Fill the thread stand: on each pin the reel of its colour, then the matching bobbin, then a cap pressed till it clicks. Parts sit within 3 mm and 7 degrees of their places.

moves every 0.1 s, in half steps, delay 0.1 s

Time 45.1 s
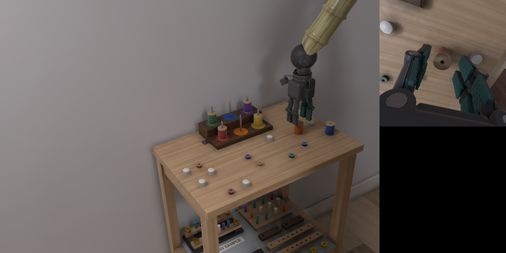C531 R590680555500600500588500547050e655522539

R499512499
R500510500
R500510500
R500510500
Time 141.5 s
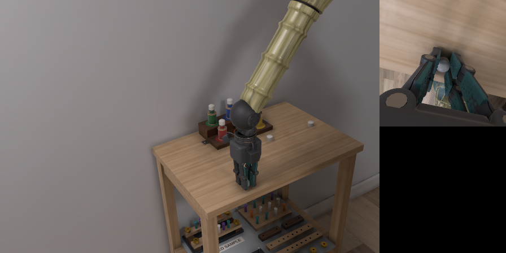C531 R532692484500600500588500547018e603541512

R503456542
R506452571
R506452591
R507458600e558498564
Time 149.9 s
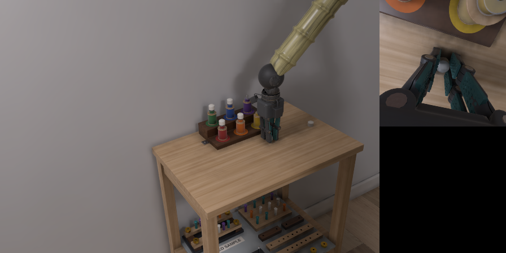C531 R562692547500600500588500547018e641544550

R499444507e530474499
R494422514e540468497
R487412530e544472501
R482418547e538484507
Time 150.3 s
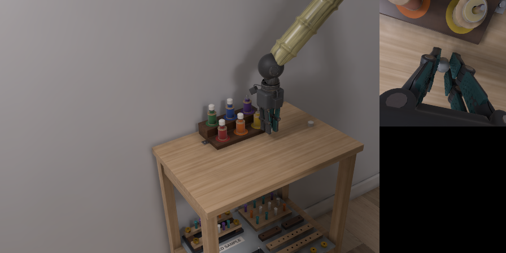C531 R561678549500600500588500547018e650538550

R477432562e528498511
R473450569e516508513
R477476559e503518514
R483498542
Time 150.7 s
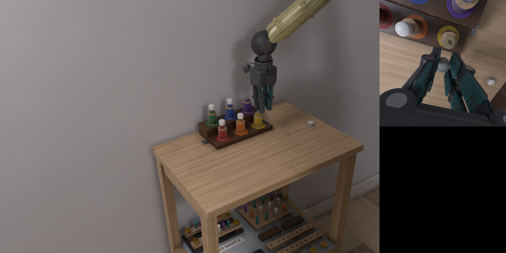C531 R556665563500600500588500547018e654539553

R490512521
R496514507
R500510500
hold
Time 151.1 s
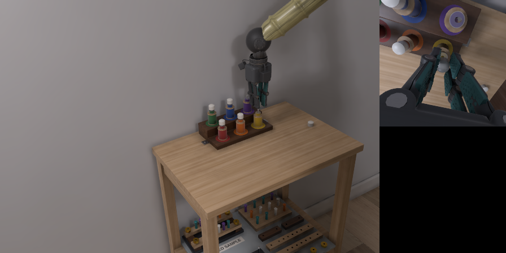C531 R554667567500600500588500547018e652541554

hold
hold
R499502499
R499506499
R501512499
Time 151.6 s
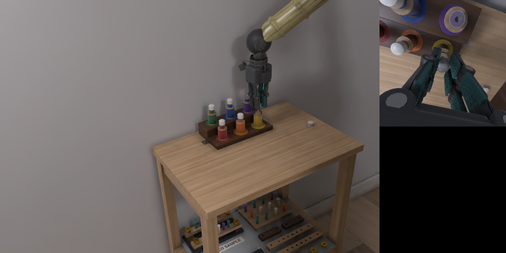C531 R554668567500600500588500547018e652541554

R501516499
R500518500
R500520500
R500522500
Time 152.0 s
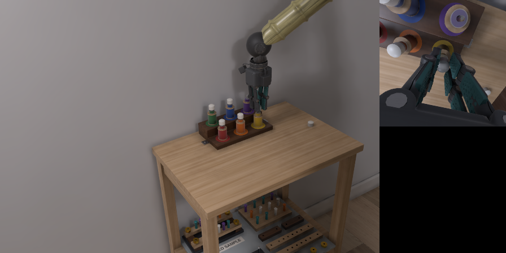C531 R554671567500600500588500547018e651543554

R500522500
R500524500
R500530500
hold
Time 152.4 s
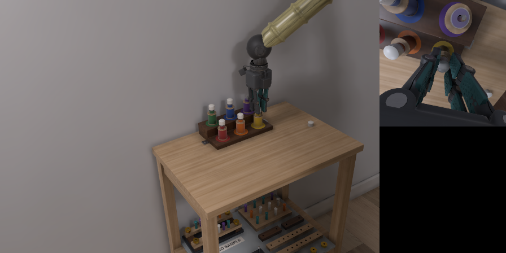C531 R554672567500600500588500547018e650543554

hold
hold
hold
R500518500e501512507
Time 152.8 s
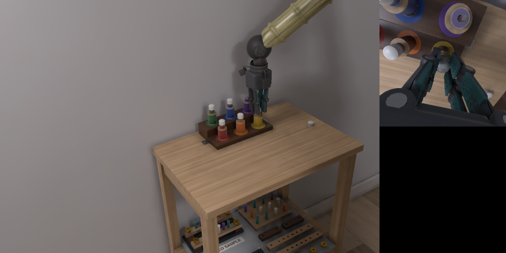C531 R554673567500600500588500547018e649544554

R500508500
R500502500
R500500500500500500518
hold
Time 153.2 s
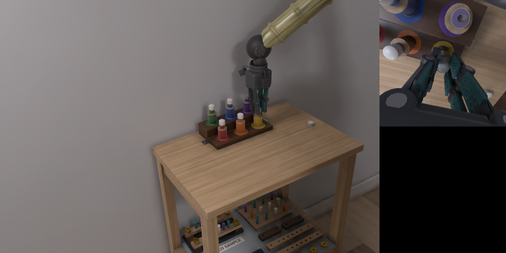C531 R554673567500600500588500547018e650544554

hold
hold
R500498497
hold
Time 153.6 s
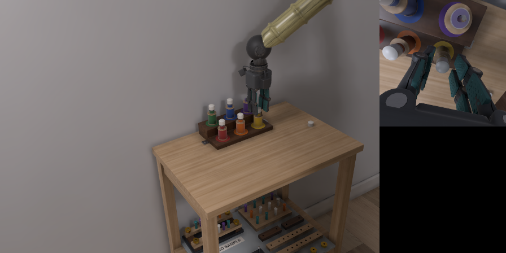C531 R554673567500600500588500547036e650544554

hold
hold
R500484500
R501466501
R511444500
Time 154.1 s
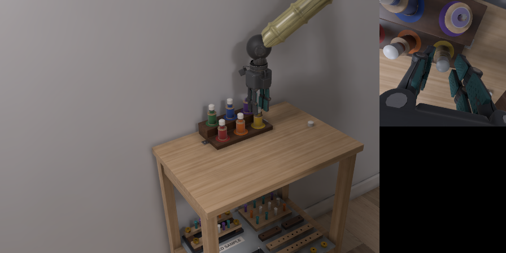C531 R554672567500600500588500547036e651543554

R525434497e544466496
R551452500
R576484500
R593514500
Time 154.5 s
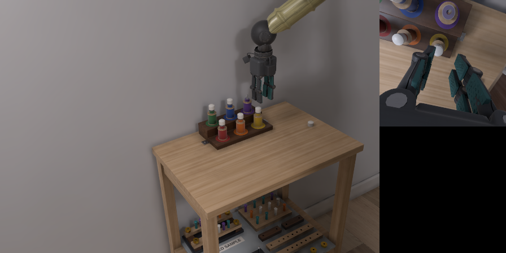C531 R560660567500600500588500547036e660536553

R598534499e569492513
R600548499e565502517
R598552501e557504514
R593556500e549506513
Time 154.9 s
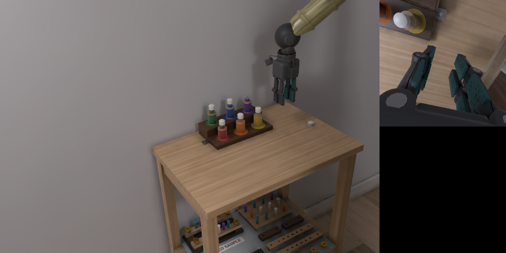C531 R581666567499600500588500547036e674533555

R589560499e542508514
R576560497e530512513
R559556500
R534544500
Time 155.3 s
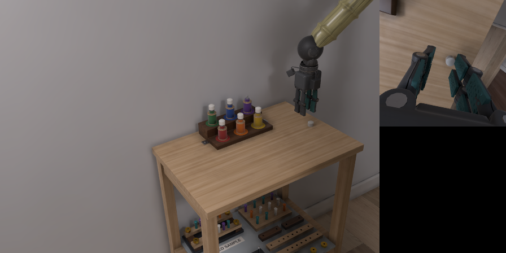C531 R600679567499600500588501547036e684535558

R513526499
R501512499
hold
hold
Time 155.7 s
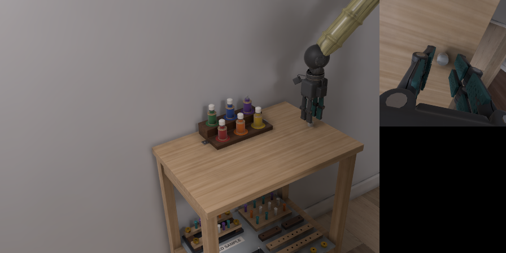C531 R605686567500600500588500547036e683537559

hold
hold
R499504499
R500508500
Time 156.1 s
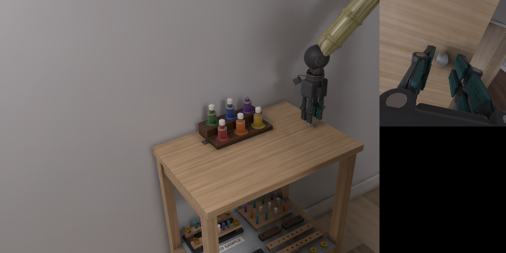C531 R605686567500600500588500547036e683537559

R500512500
R500512500
R499510499
R499510499
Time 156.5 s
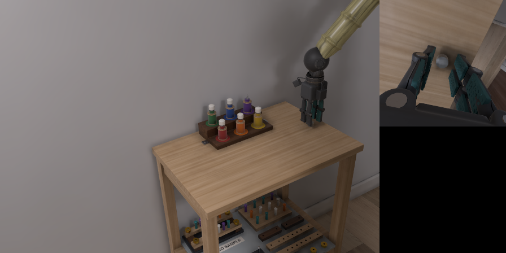C531 R605688567500600500588500547036e682538560

R500510500
R500510500
R500510500e499510507
R499510499
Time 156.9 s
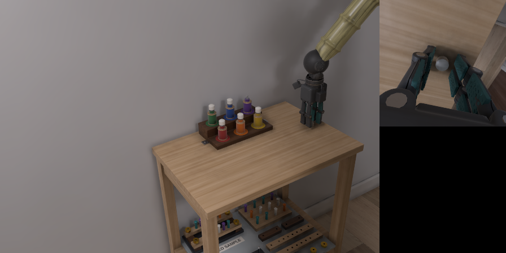C531 R605691567500600500588500547036e680539560

R500508500
hold
hold
R500498497500500500472
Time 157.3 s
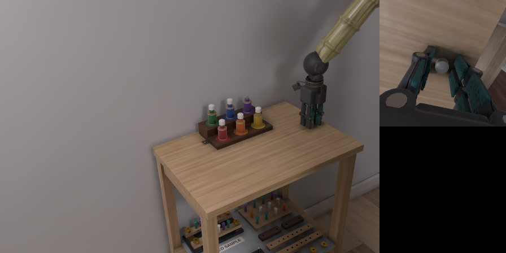C531 R605692567500600500588500547036e680541561

hold
hold
hold
hold
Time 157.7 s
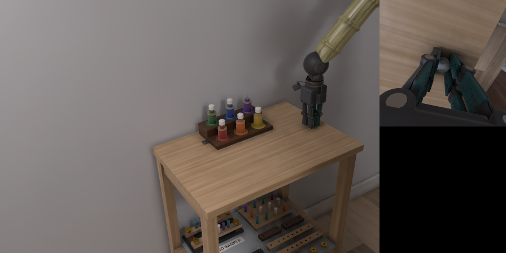C531 R605692567500600500588500547018e680540561

hold
R496484501
R487466504
R462448510
R434440516e489494494
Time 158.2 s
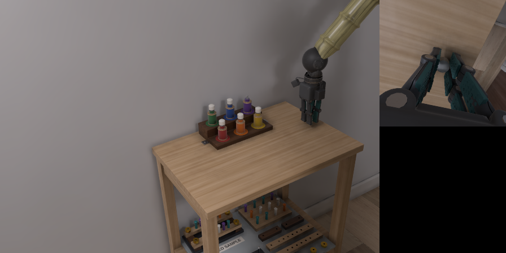C531 R603687568500600500588500547018e681539560

R414436521e476500496
R408440524e465502496
R405444524e458504494
R402446524e451508493
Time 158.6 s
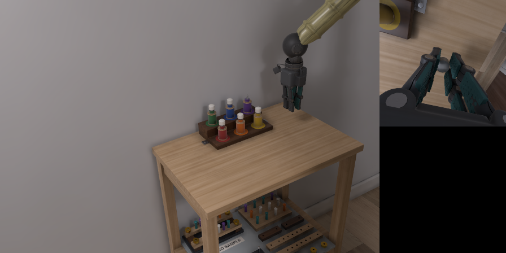C531 R584674572500600500588500547018e676538559

R404448525e448510493
R404448525e443510492
R402450524e439514490
R402456524e436518490
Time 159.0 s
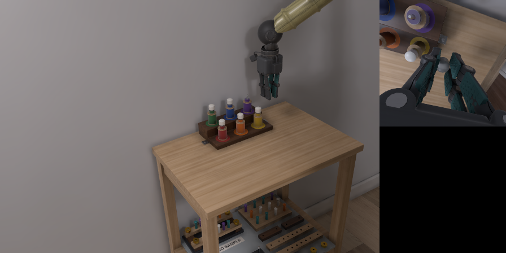C531 R563662578500600500588500547018e664540557

R417474521e441522492
R435490517e449522494
R465508510
R486514503
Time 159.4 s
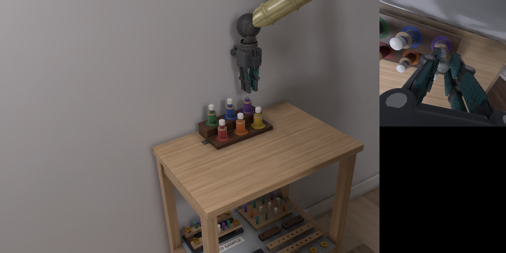C531 R547658582501600500588500547018e651545556

R500512500
R500504500
hold
hold
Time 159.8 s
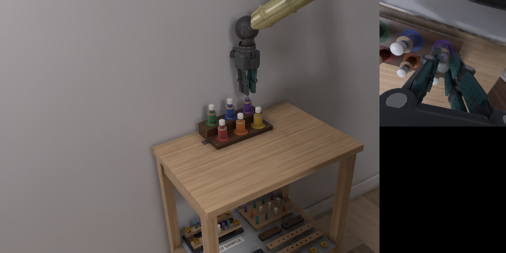C531 R546660582500600500588500547018e649547556

R501502499
R500504497
R499508499
R499514499
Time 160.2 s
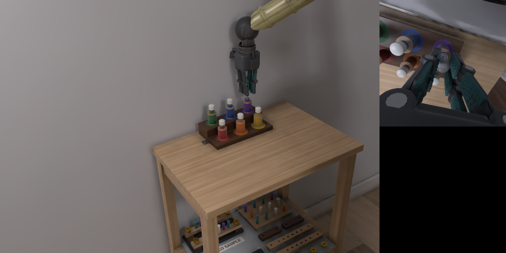C531 R546660582500600500588500547018e649547556

R500518500
R501522499
R500524500
R500522500
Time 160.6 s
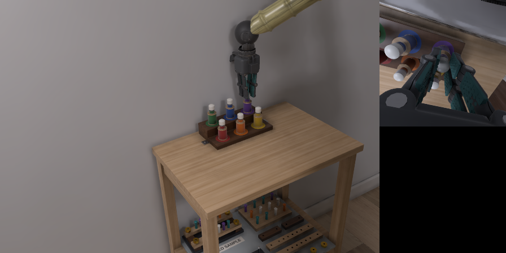C531 R546664582500600500588500547018e648548556

R499524499
R499528499
R500530500
hold
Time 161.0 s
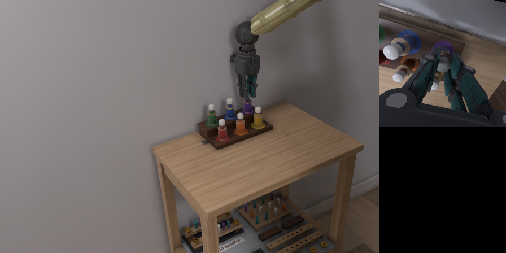C531 R546664582500600501588500547018e647548556

hold
R500518500e501512507
R500508500
R500502500
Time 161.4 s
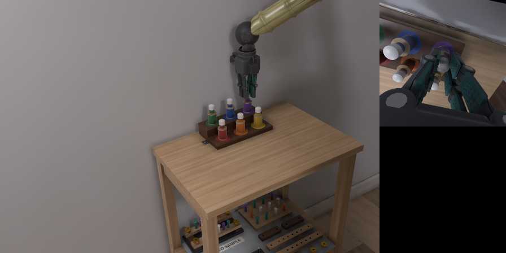C531 R546665582500600500588500547018e648549556

R499500499500500500518
hold
hold
R500498500
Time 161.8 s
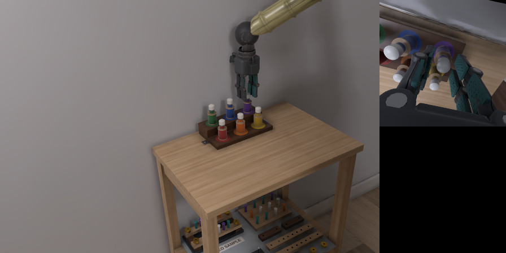C531 R546665582500600500588500547036e648549557

hold
hold
hold
R500486500
R501466499
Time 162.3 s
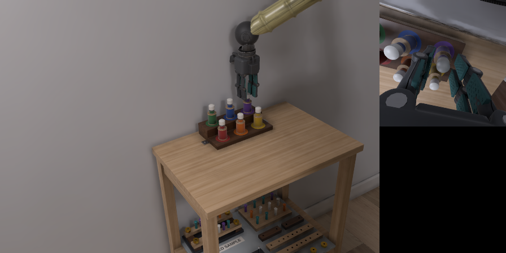C531 R546664582500600500588500547036e648549557

R504436490
R510416479500500500514e530456484
R520414460e540446480
R534426441499500499526e544440476
